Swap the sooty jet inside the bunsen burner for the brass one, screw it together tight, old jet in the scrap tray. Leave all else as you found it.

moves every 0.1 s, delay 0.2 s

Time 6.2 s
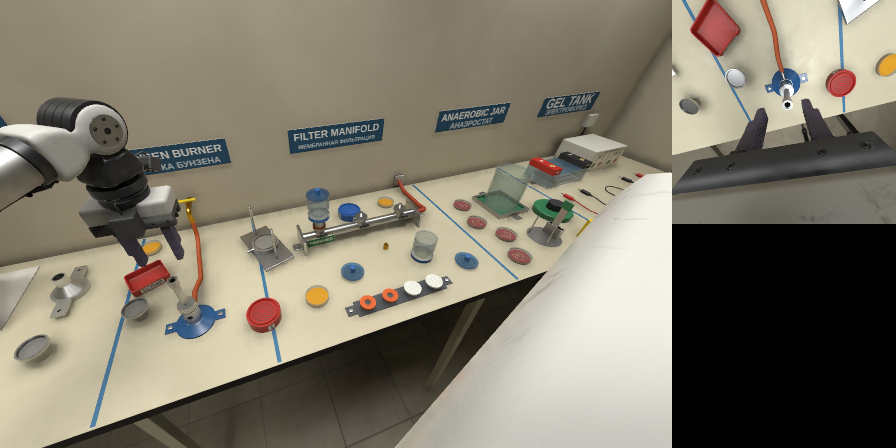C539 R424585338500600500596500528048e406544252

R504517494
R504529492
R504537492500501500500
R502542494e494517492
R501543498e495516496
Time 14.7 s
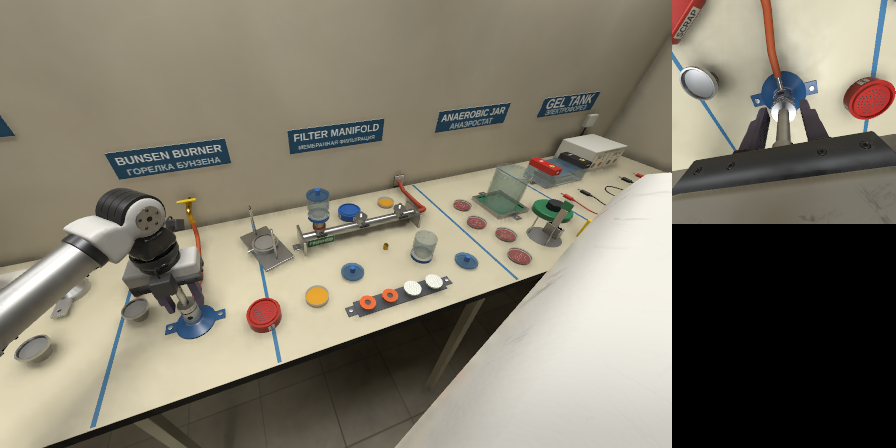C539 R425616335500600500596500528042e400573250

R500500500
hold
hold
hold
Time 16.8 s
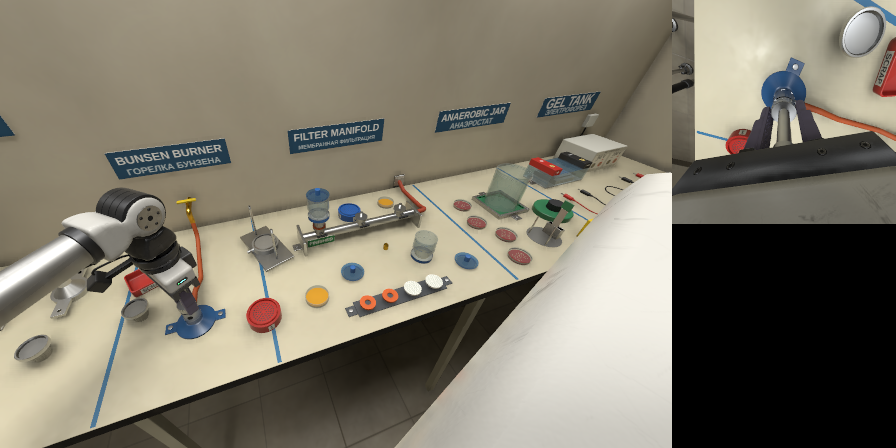C539 R425616335500600500405500532032e402560249

R500499500501442500500
R500499500501442500500
R500498500500442500500
R500498500500443499500
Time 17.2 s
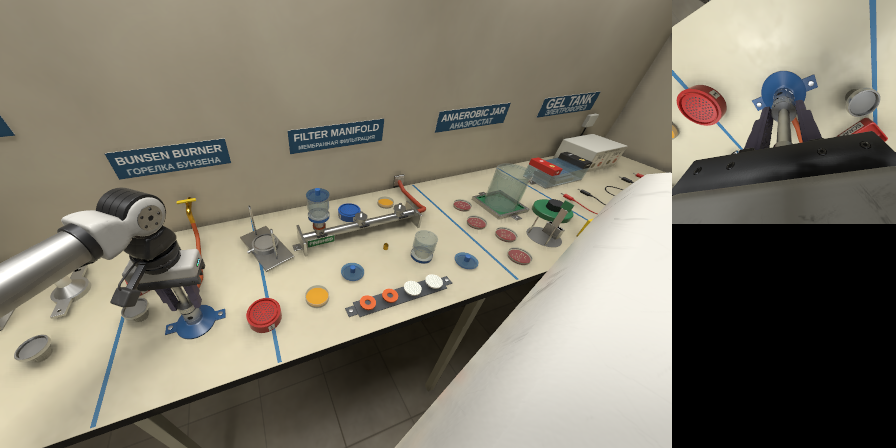C539 R425616335500600500407500464032e403554248

R500498500500443499500
R500497500501443500500e505486499
R501497500501442500500e500500499
R501497500501442500500
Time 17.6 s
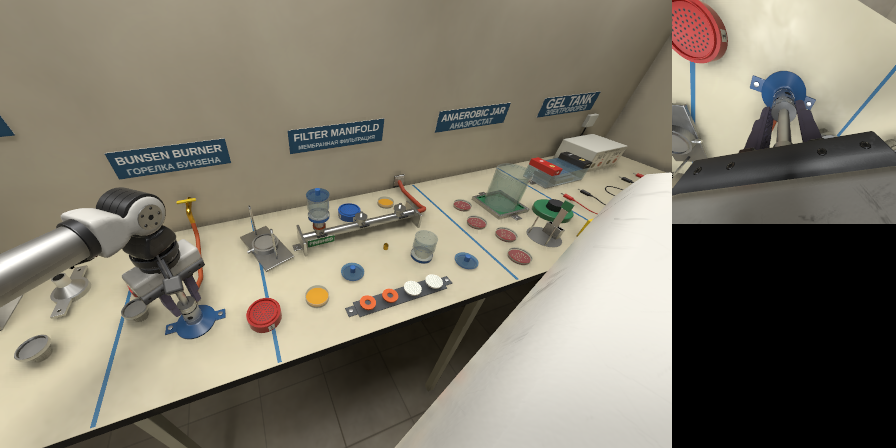C539 R425616335500600500460499408032e405548248

R501496500501443499500e502494499
R501496500501443499500e500501499
R500496500501446499500e499505499
R500496500501464500500e499502499
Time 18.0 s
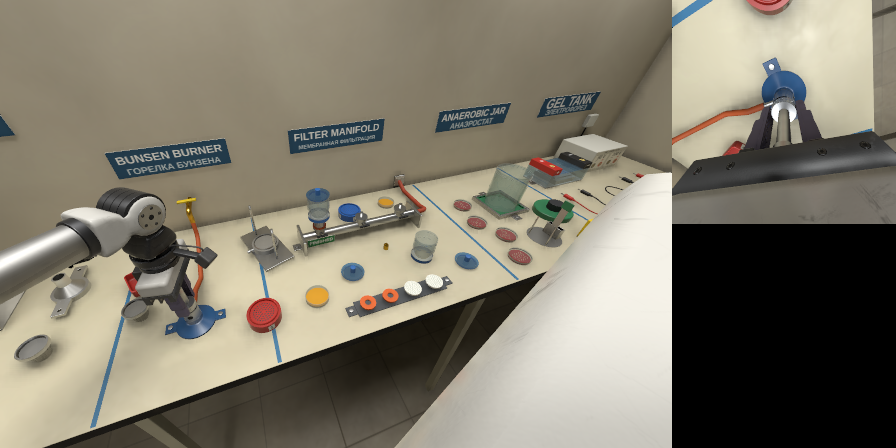C539 R425615334500600500537500407032e405548248

hold
R501496500500497500500
hold
hold
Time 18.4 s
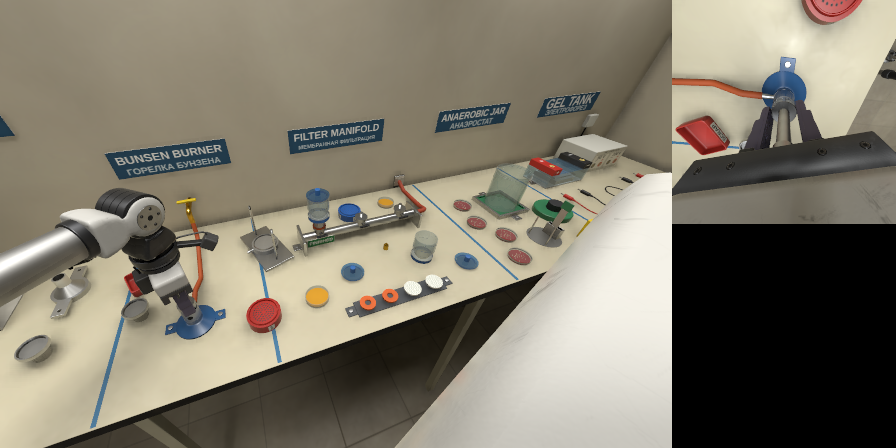C539 R425616334500600500564500423032e405549248

R500496500500500500510
hold
hold
hold
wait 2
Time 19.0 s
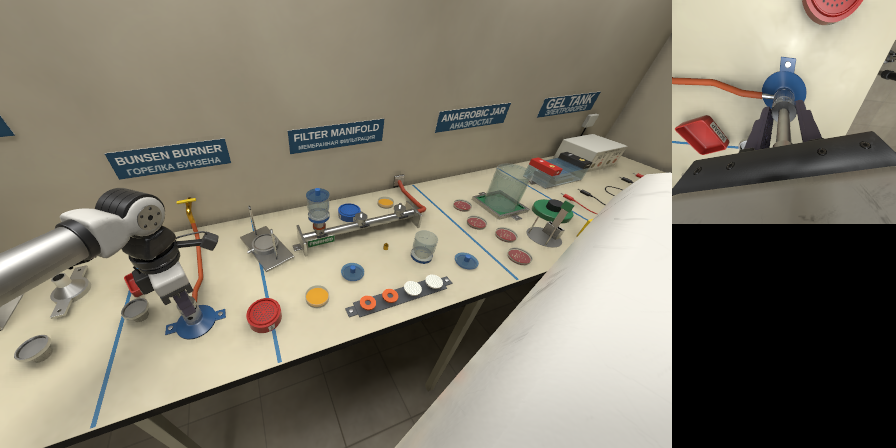C539 R425615335500600500564500423042e405549248

R500501500500512500500
R501501500500533500500
R501501500500550500500
R500501500500557500500
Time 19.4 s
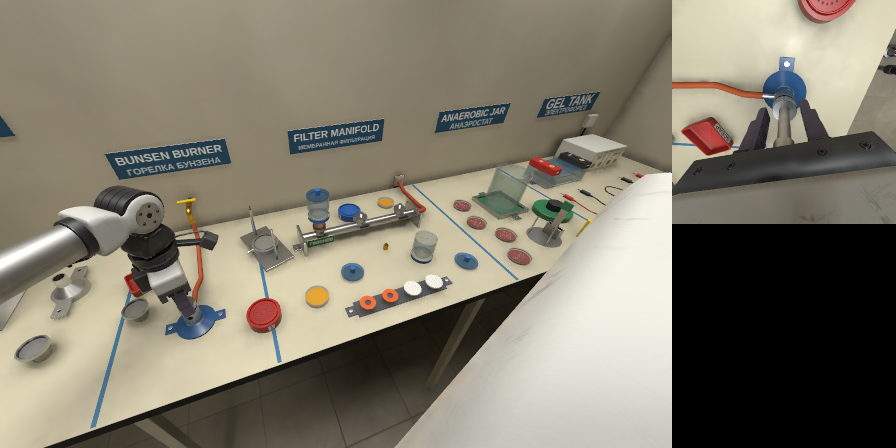C539 R425615335500600500549500413042e404550248

R499500500500557501500
R500500499500557501500e496517501
R501500500500558501500
R500501500499558500500
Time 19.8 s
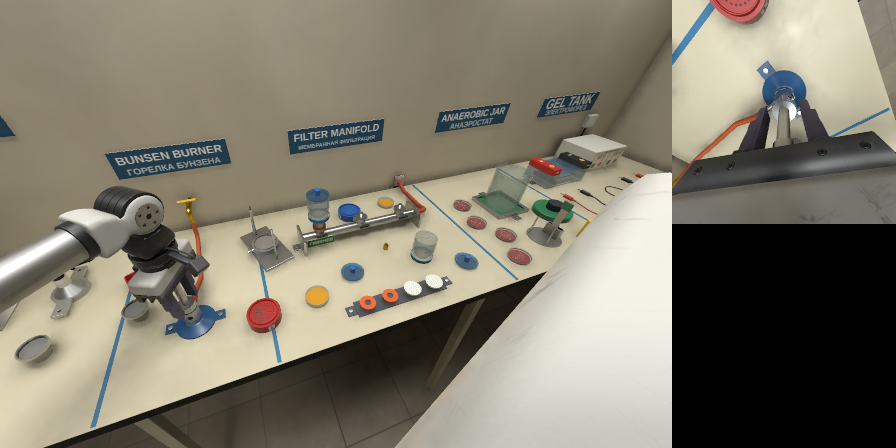C539 R425615335500600500474500404042e403556248

R500501500499557500500
R500501500500557500500
R500501500500558500500
R500500500500558500500
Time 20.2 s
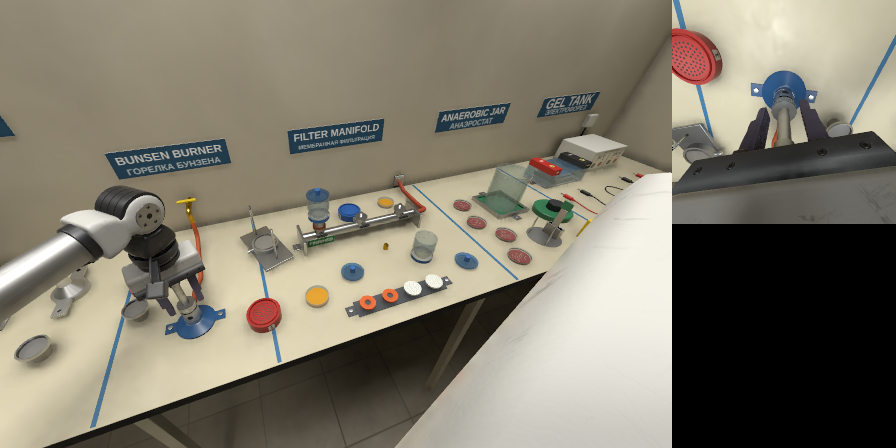C539 R425615335500600500413500451042e401561249

R500500500500557500500e498514501
R500500500500557500500
R500501500500557500500
R500500500500558501500
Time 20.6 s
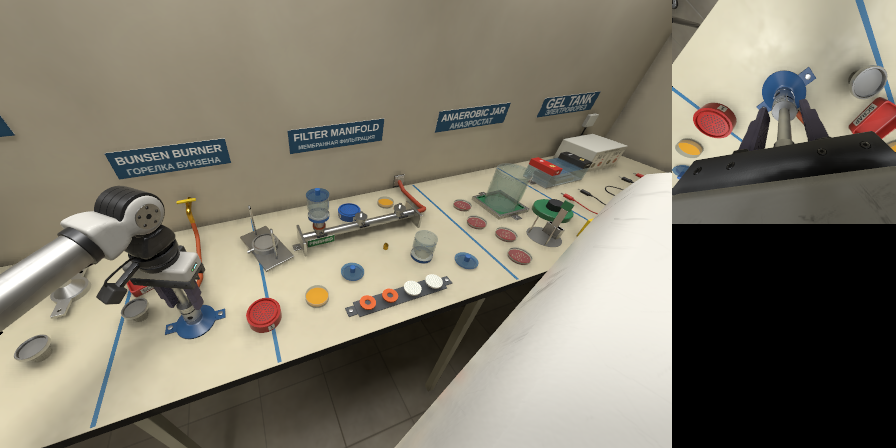C539 R425615335500600500404500527042e401566249

R500500500500558501500
R500500500500557500500
R500501500500557500500
R500501500500557500500
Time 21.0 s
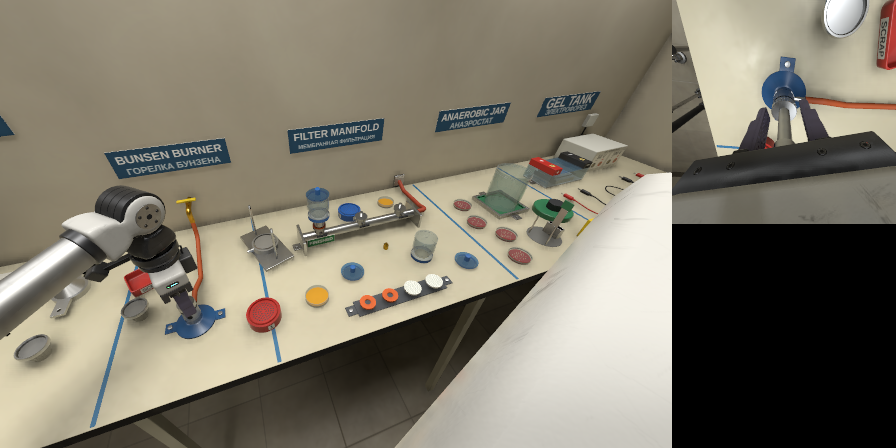C539 R425615335500600500460500592042e400569250

R500500500500558500500e500496498
R500500500500558500500
R500500500500557501500
R500501500500557501500
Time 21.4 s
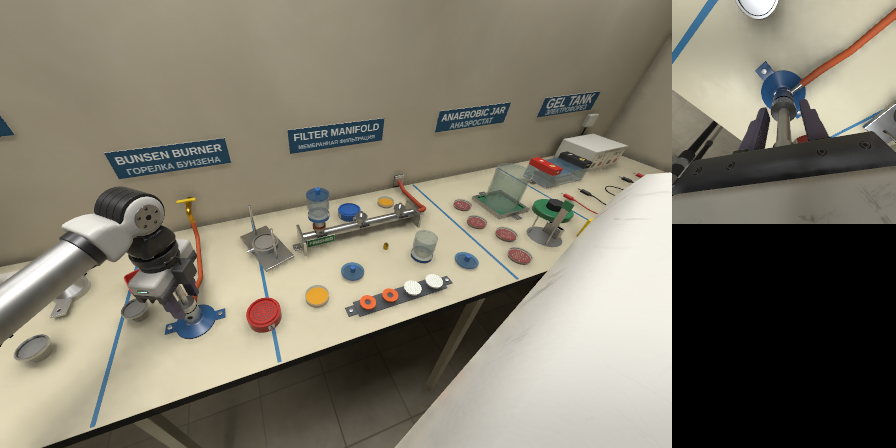C539 R425615335500600500528500596042e400569249

R500501500500557500500
R500500500500558500500
R500500500500546500500
R500500500500525501500
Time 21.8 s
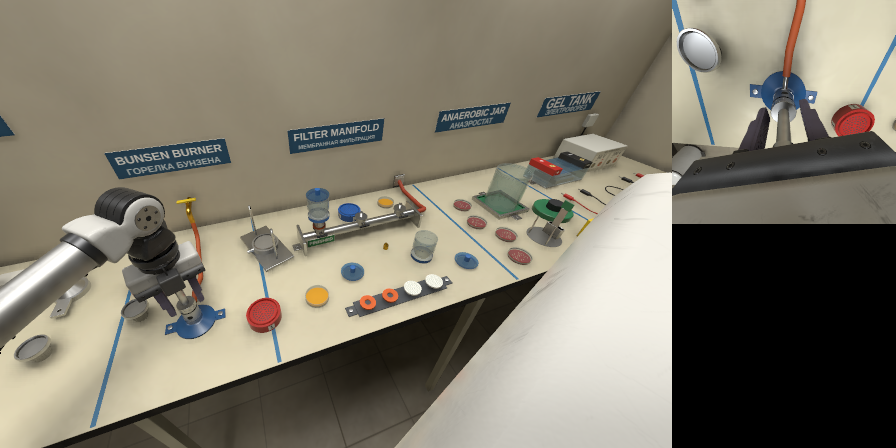C539 R425615335501600500588499548042e400572250

hold
hold
R500500500500500500479
hold
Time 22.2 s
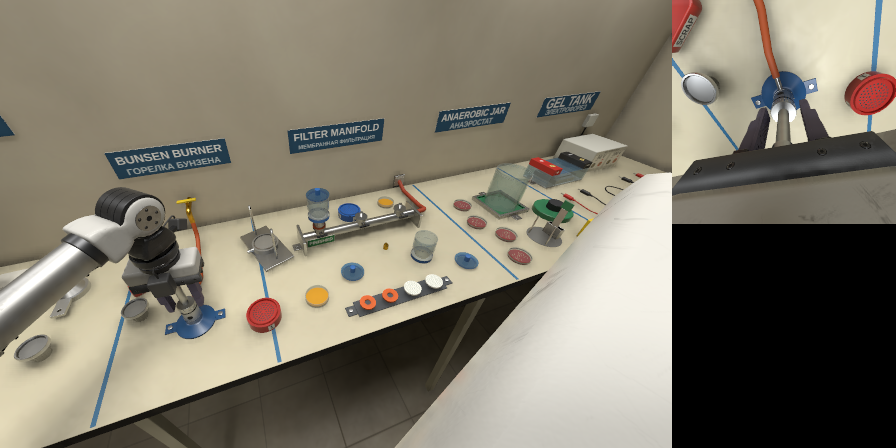C539 R425615335500600500596500527042e400573250

hold
hold
hold
hold
R500500500500488500500
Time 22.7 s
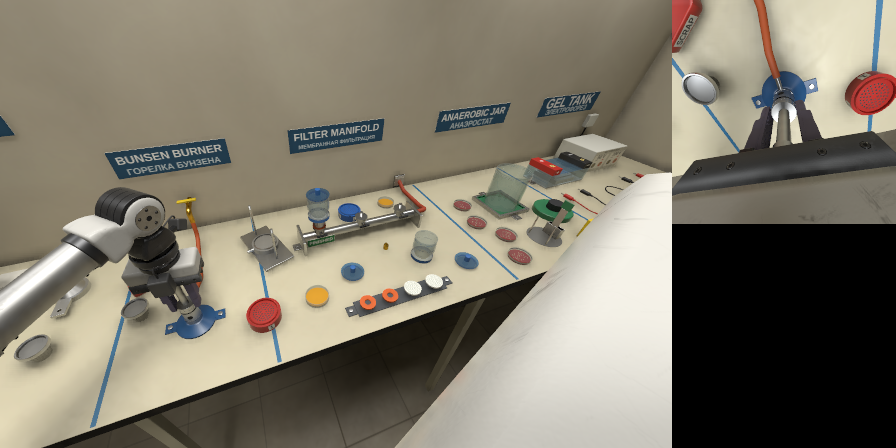C539 R425615335500600500596500527032e400572250

R500500500500467499500
R500500500500450499500
R501500500500443499500
R501500500500442499500
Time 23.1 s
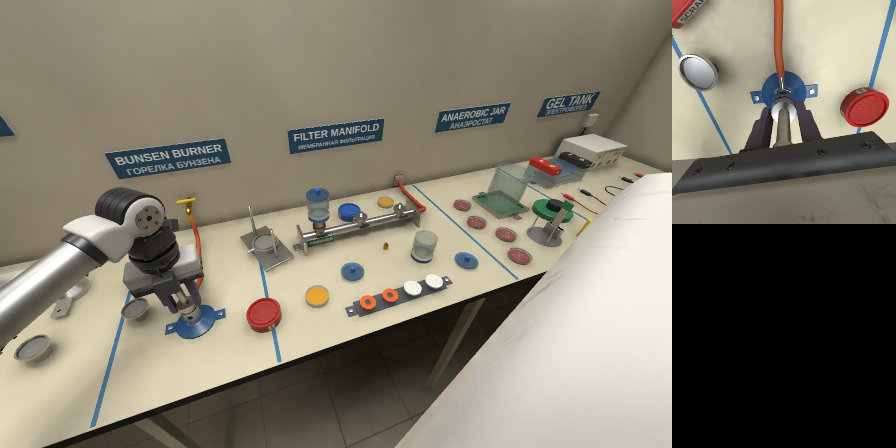C539 R425615335500600500580500561032e400571250

R500500500500443499500
R500500500500443499500
R500500500501442499500
R500500500501442500500
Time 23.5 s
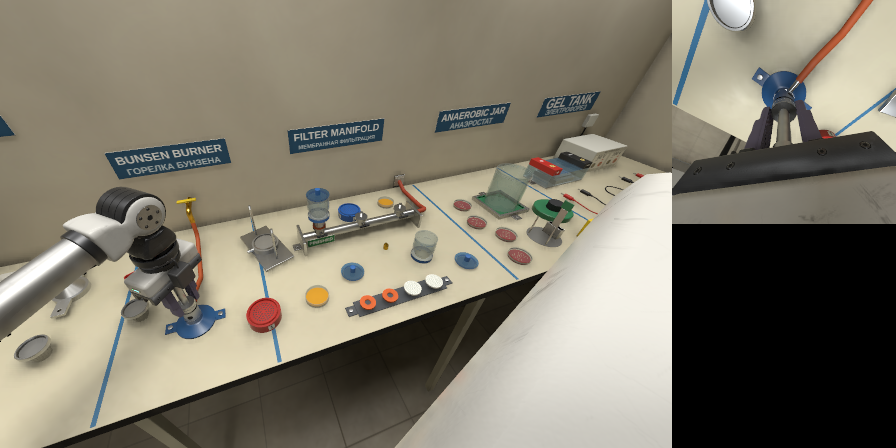C539 R425615335500600500503500600032e401567249

R500500500500443500500
R500499500500443500500
R500499500501442500500
R500499500500442500500
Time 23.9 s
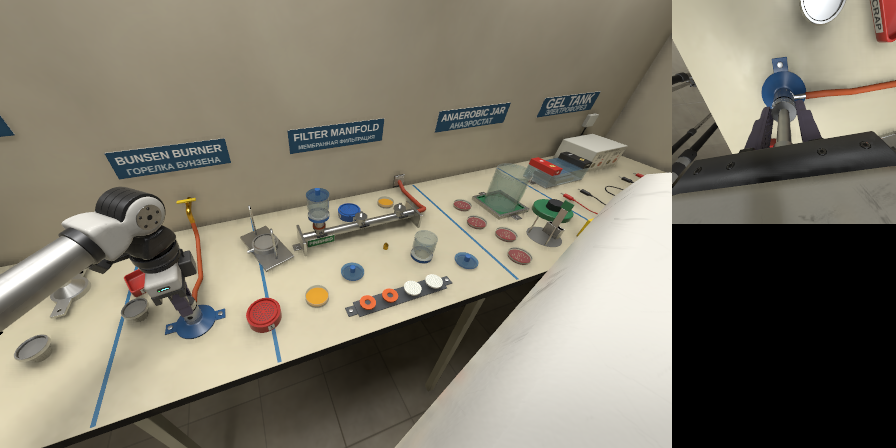C539 R425615335500600500439500579032e401563249

R500499500500443500500
R500499500500443500500e502490499
R500499500500442500500
R500499500500442500500
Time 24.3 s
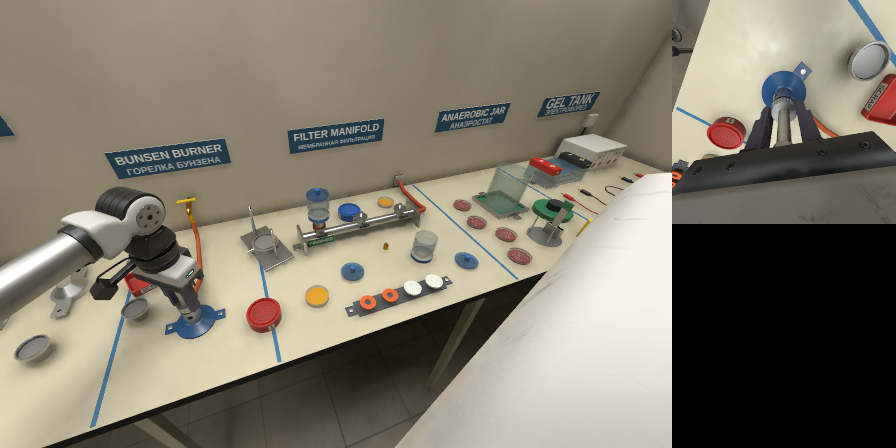C539 R425615335500600500401500513032e402558248

R500499500501443500500
R500498500501443500500
R500498500500443500500
R500498500500442499500
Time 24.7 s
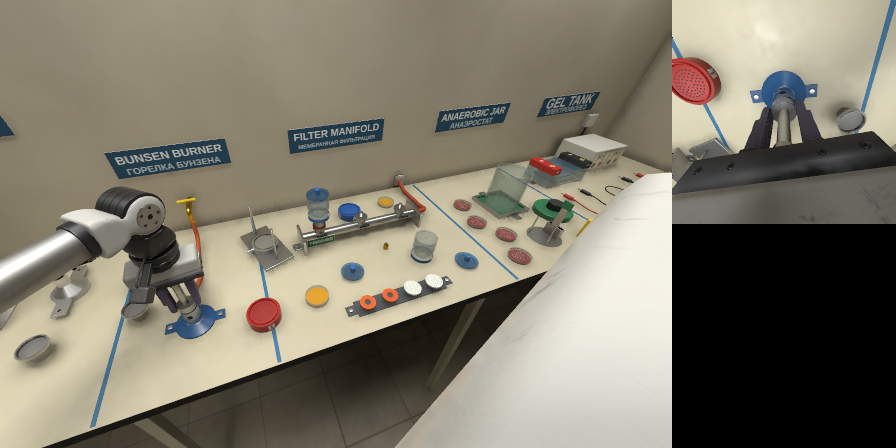C539 R425615335500600500421500438032e403553248

R500497500500442499500e504486499
R500497500501442500500e500500499
R501496500501443500500
R501496500501443500500e502495500
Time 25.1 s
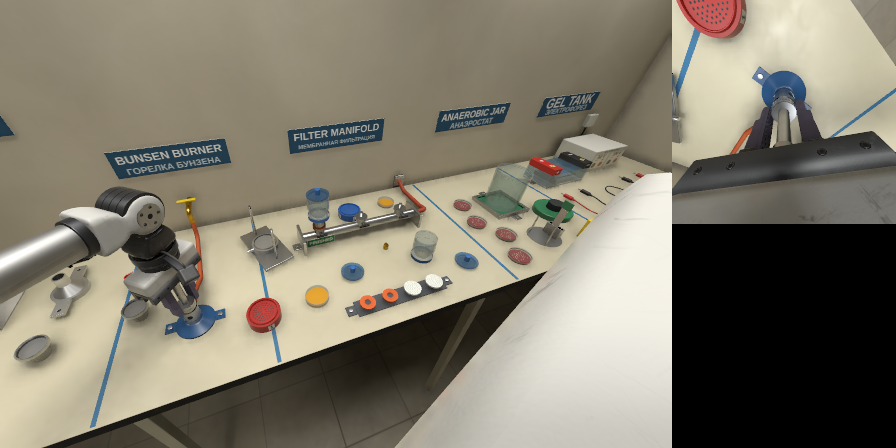C539 R425615334500600499489499401032e405548248

R501496500501443500500e500500500
R500496500500454500500e498505499
R500496500500475499500
hold
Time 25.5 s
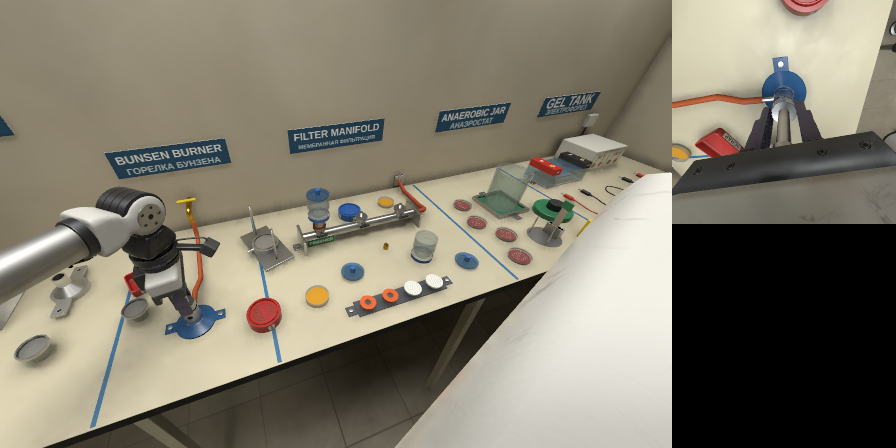C539 R425615334500600499559500419032e405549248

hold
R501496500500500500510
hold
hold
hold
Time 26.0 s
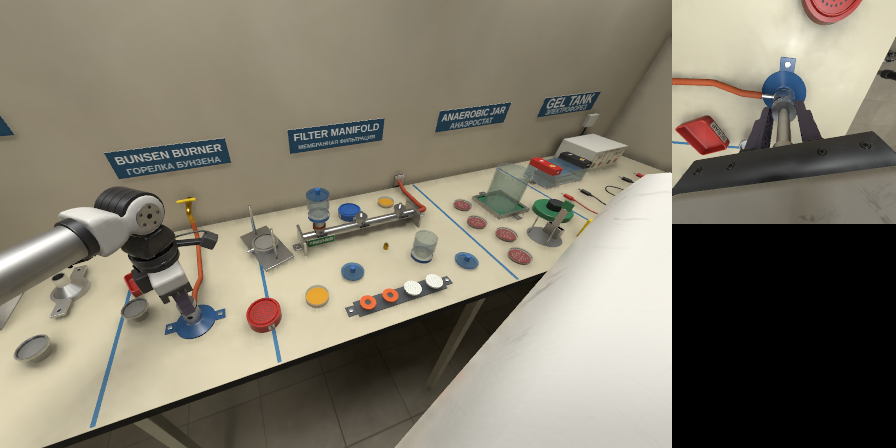C539 R425615334500600500564500423032e405549248

R500500499500504500500
R499501500500522500500
R500501500500542500500
R500501500500554500500
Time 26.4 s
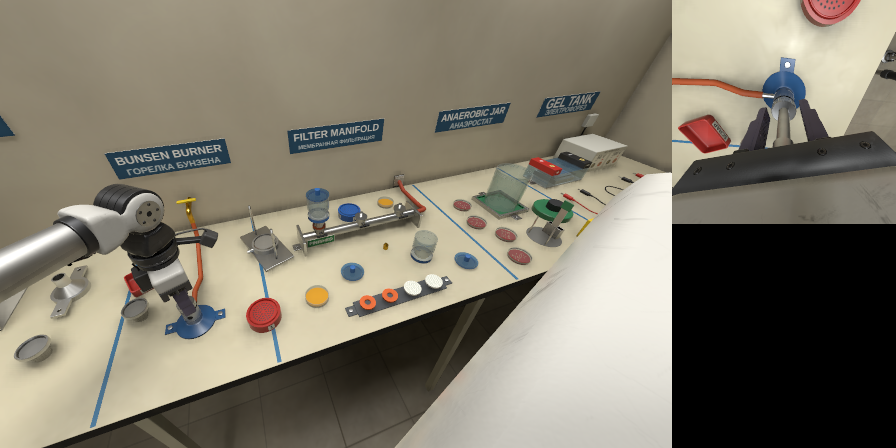C539 R426614335500600500561500421042e404550248

R500501500500557501500
R500501500500558501500
R500500500500558500500e496517501
R500501499500557500500
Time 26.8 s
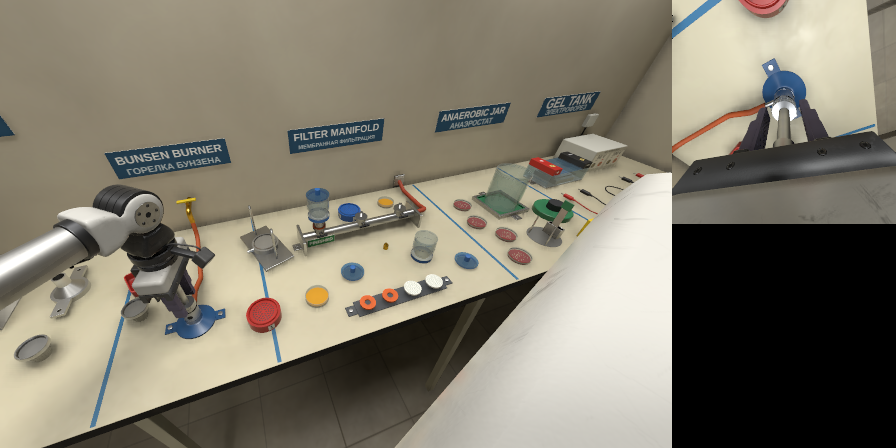C539 R425614335500600500493500400042e403555248

R500501500500557500500
R500500500500557501500
R500500500500558501500
R500500500500558500500
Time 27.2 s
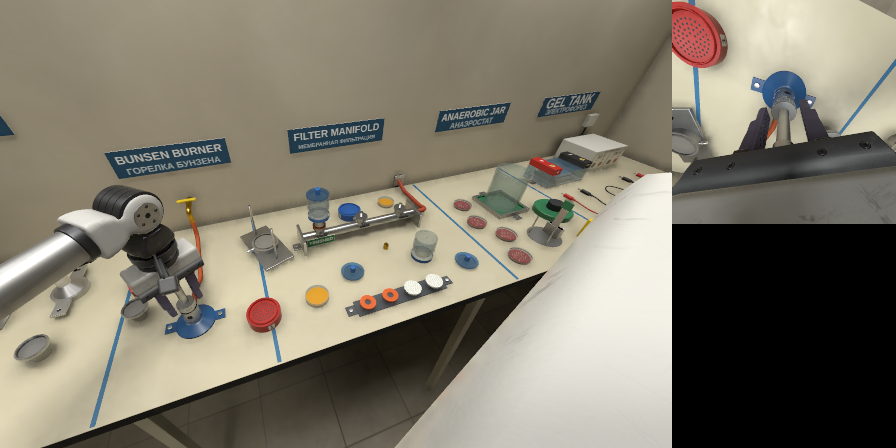C539 R425614335500600500424500435042e402561248

R500501500500558500500e498514502
R500501500500557500500
R500501500500557501500
R500500500500557501500
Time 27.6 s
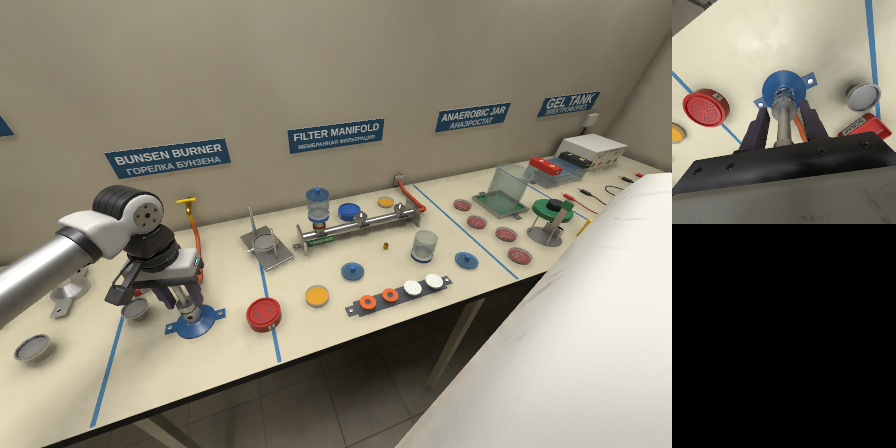C539 R425614335500600500400500508042e401566249

R500500500500558501500
R500500500499558500500
R500501500499557500500e499511503
R500500500500557500500
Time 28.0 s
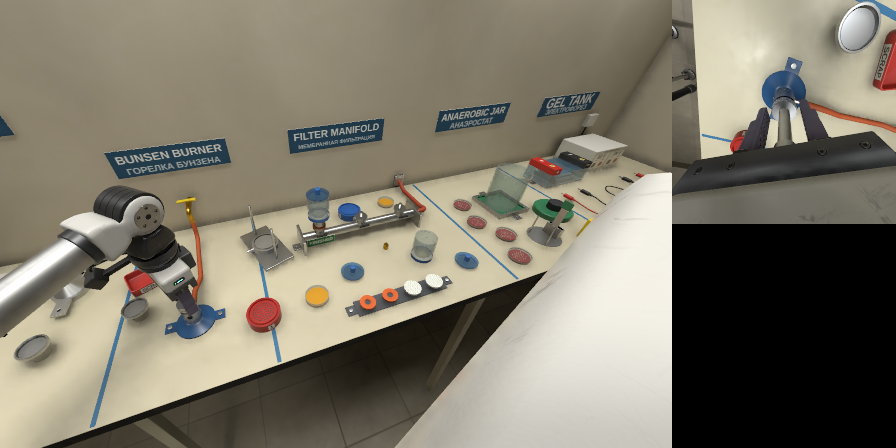C539 R425614335500600501436499577042e400569249

R500500500500557500500e500494497
R500500500500558501500
R500500500500557501500
R501501500500557500500
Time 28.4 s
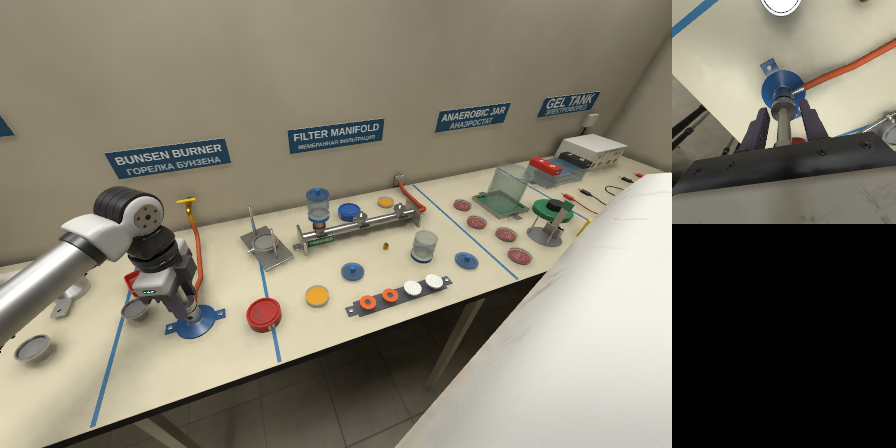C539 R425615335500600500509500600042e401569249

R500501500500557500500
R500500500500558500500e500498499
R500500500500554501500e501489499
R499500500500536501500
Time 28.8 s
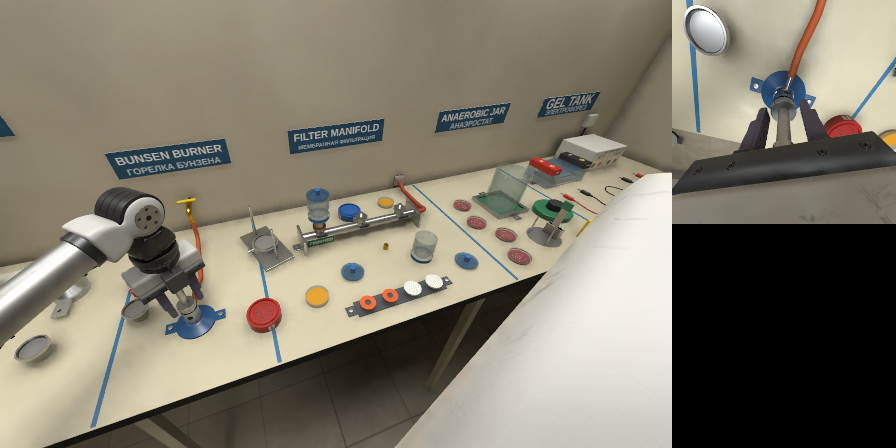C539 R426615335500600500577500564042e400571250

hold
R500500500
R500500500500500500480
hold
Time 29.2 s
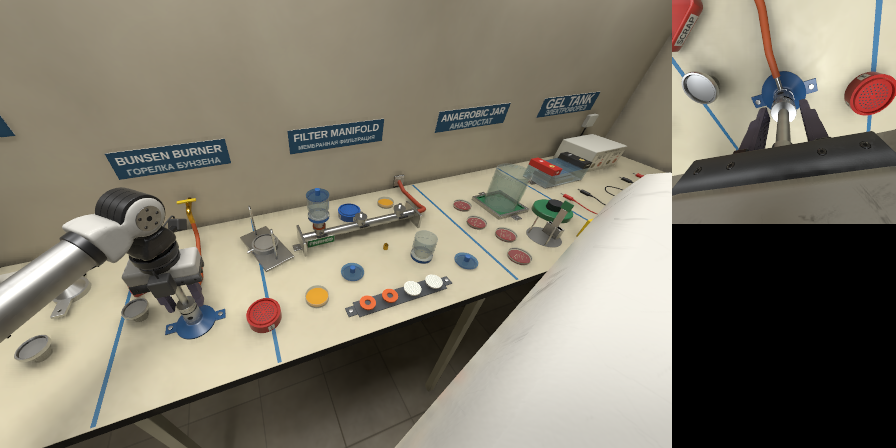C539 R425615335500600500596500527042e400569249

R500500500
hold
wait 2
R500500500500496500500
R500500500500478499500
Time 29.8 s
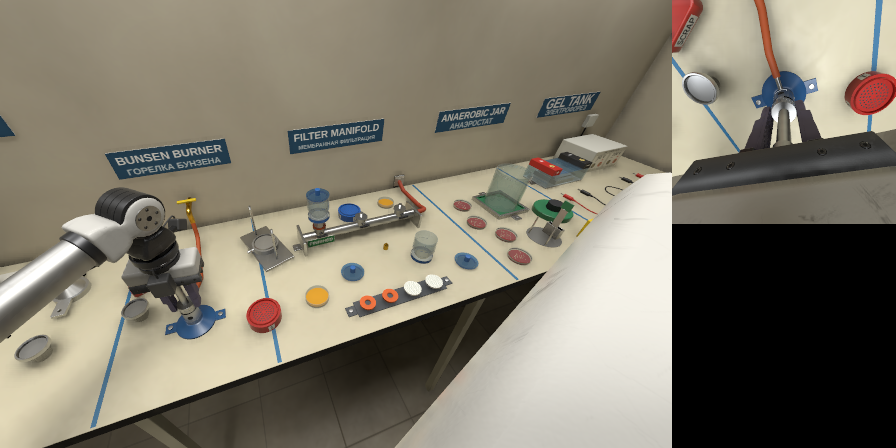C539 R425615335500600500596500527031e400569249

R500499500500458499500
R500499500500445499500
R500499500500443499500
R500499500500443499500
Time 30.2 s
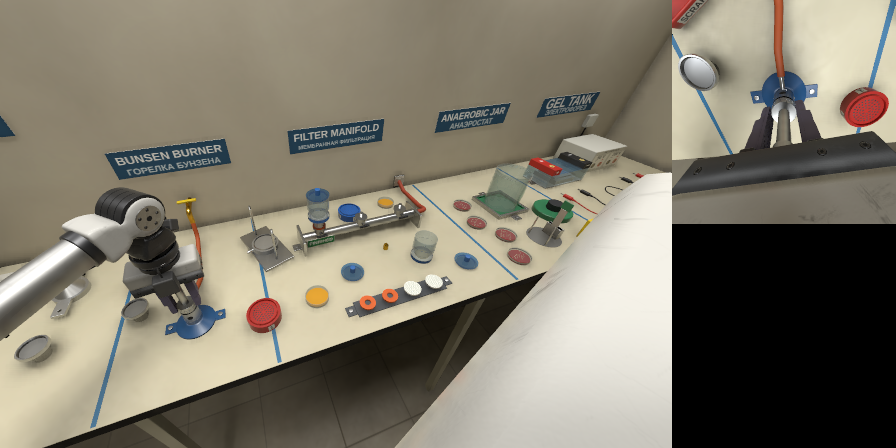C539 R425615335500600500573500568031e401566249

R500499500500443499500
R500499500501442499500
R500499500501442500500
R500499500501442500500
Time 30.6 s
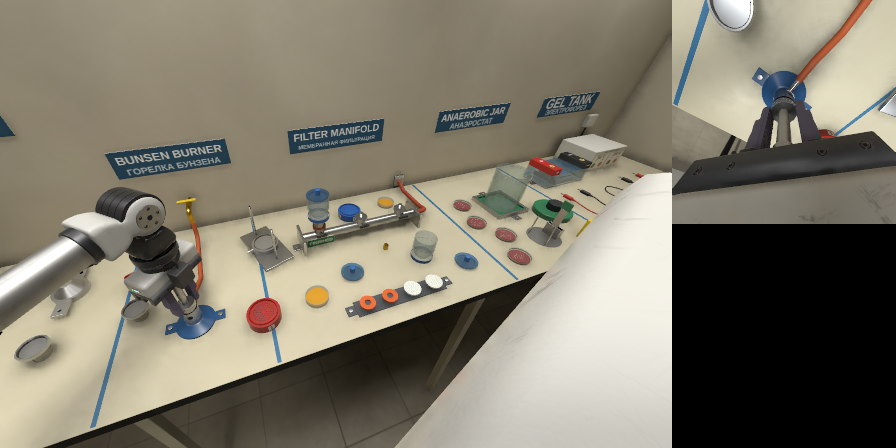C539 R425615335500600500513500599031e401562249

R500499500501443500500
R500499500500443500500
R500499500500443500500
R500499500501442500500
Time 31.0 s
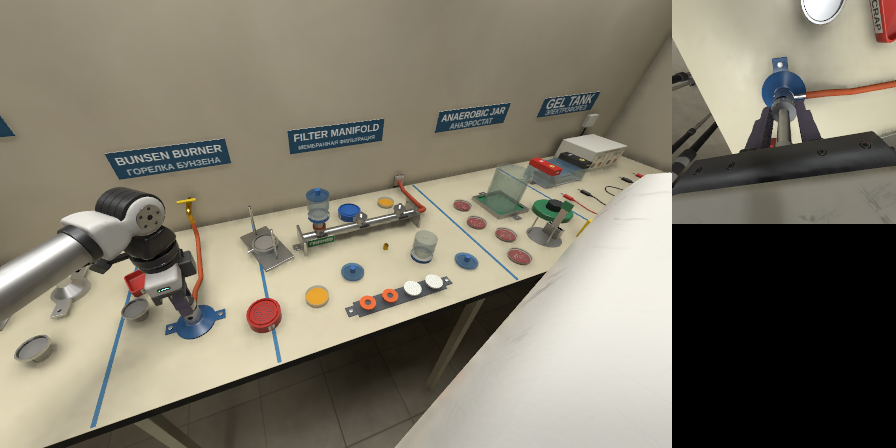C539 R425615335500600500439500579031e402557248

R500499500501442500500
R500499500500442500500
R500499500500443500500
R500499500500443500500e502494499
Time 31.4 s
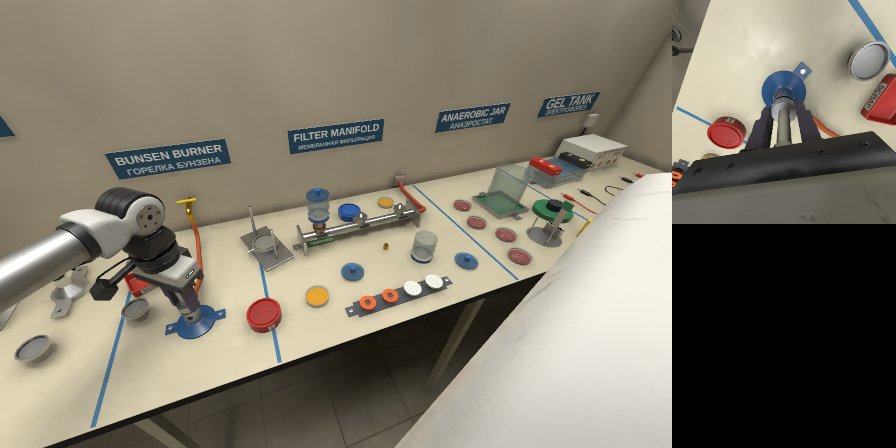C539 R425615335500600500401500512031e404551248

R500498500500443500500e501497499
R500498500500442500500
R500498500501442500500e500500499
R500497500501442500500e499502499
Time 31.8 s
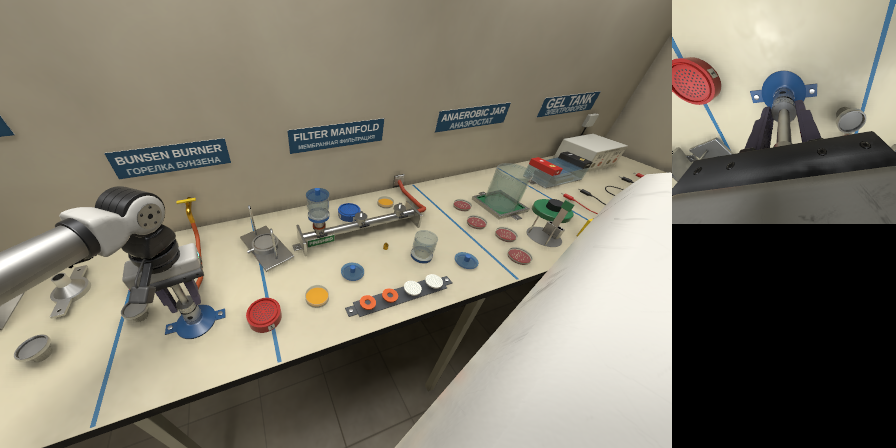C539 R425615335500600500428500431031e405548248

R500497500501443499500e500501499
R501497500501443499500e499502499
R500496500501442499500
R500496500501442499500
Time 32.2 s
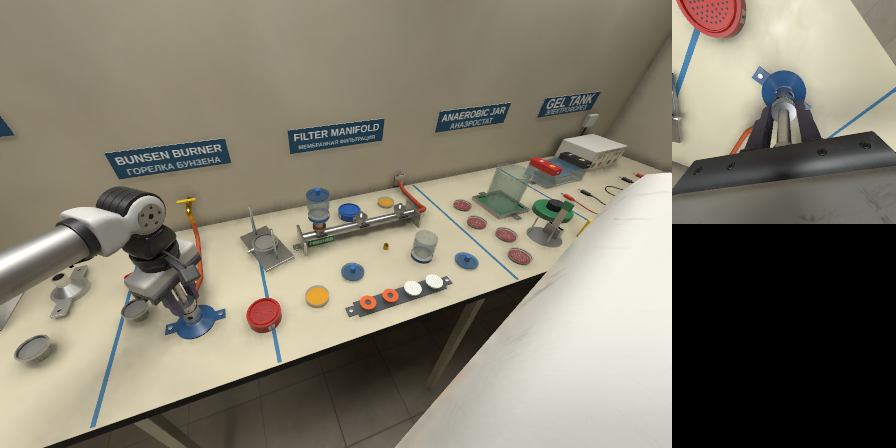C539 R425615334500600500488500401031e405549248

R500495500501446500500e506485499
R500495500500465500500
R500495500500485500500
hold
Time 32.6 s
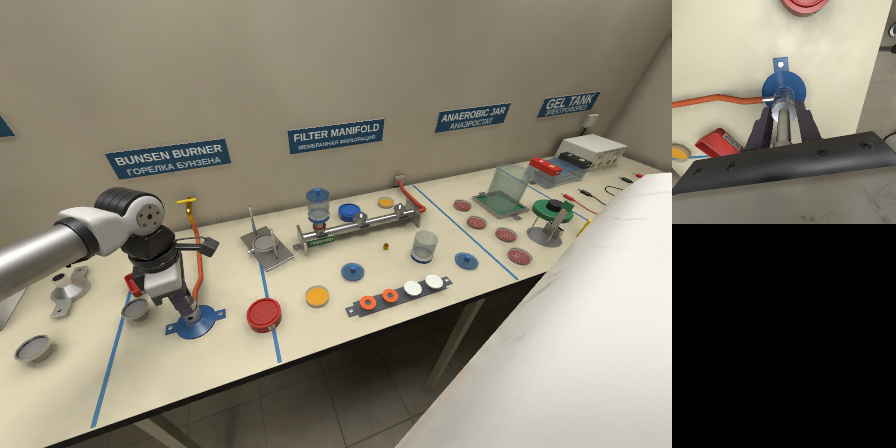C539 R425615334500600500560500420031e406545248

hold
R500495500500500500510
hold
hold
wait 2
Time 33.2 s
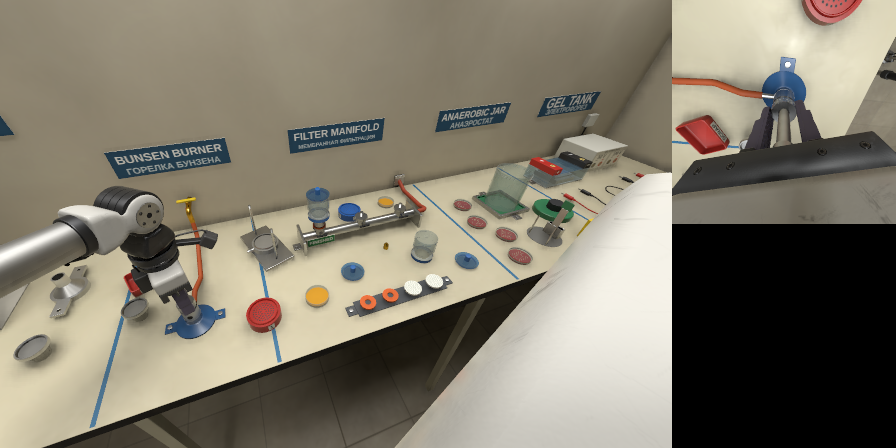C539 R425615334500600500564499423031e406545248

hold
R500502500500504500500
R501501500500522500500
R501501500500542500500
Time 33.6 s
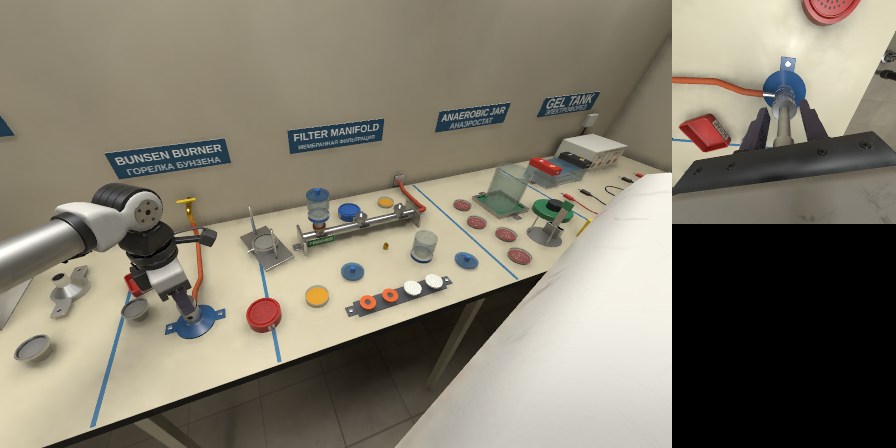C539 R425614335500600500564500423041e406544248

R500501500500554500500
R500501499500557501500
R500500500500558501500
R500501500500558500500
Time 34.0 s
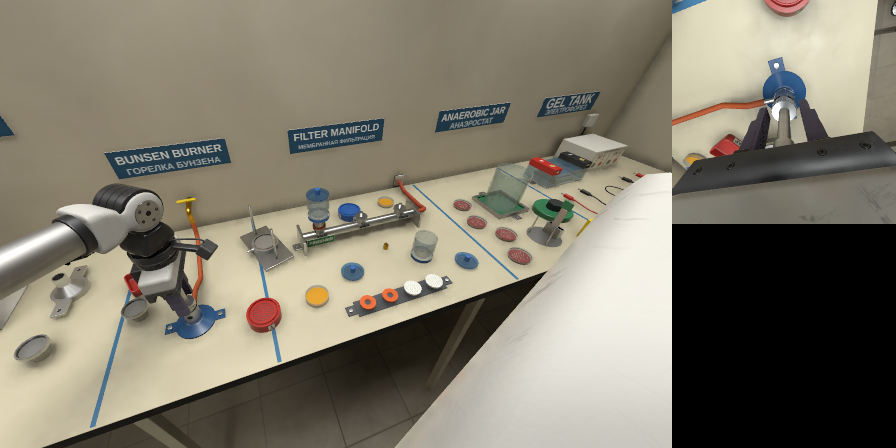C539 R425614335500600500513500401041e404550248

R500501500500557500500e495518501
R500501500500557500500
R500500500500558501500
R500500500500558501500
